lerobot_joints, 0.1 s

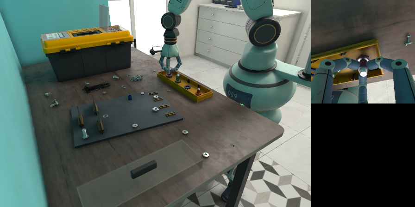R joints 45 18 127 18 27 76, 246 -270 33, 1 -1 -100, -72 -69 -1, 16, tips 0 -16 132, 14 8 132, -14 7 132. Torso joints 161. Base. Camera 835 505 453, -46 -71 -53, -83 55 -1
{"j1.pos": 44.8, "j2.pos": 18.1, "j3.pos": 127.2, "j4.pos": 18.2, "j5.pos": 27.1, "j6.pos": 75.8, "grip.pos": 11, "thumb_x.pos": 0.0, "thumb_y.pos": -15.7, "thumb_z.pos": 132.1, "index_x.pos": 14.2, "index_y.pos": 7.7, "index_z.pos": 131.7, "middle_x.pos": -14.2, "middle_y.pos": 7.4, "middle_z.pos": 131.7, "t1.pos": 161.0, "forward.pos": 0.0, "left.pos": 0.0, "turn_left.pos": 0.0}

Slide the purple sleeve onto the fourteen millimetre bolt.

{"j1.pos": 44.8, "j2.pos": 18.1, "j3.pos": 127.2, "j4.pos": 18.2, "j5.pos": 27.1, "j6.pos": 75.8, "grip.pos": 14, "thumb_x.pos": 0.0, "thumb_y.pos": -18.7, "thumb_z.pos": 132.1, "index_x.pos": 16.2, "index_y.pos": 8.8, "index_z.pos": 131.7, "middle_x.pos": -16.1, "middle_y.pos": 8.3, "middle_z.pos": 131.7, "t1.pos": 161.0, "forward.pos": -0.1, "left.pos": 0.0, "turn_left.pos": 0.0}
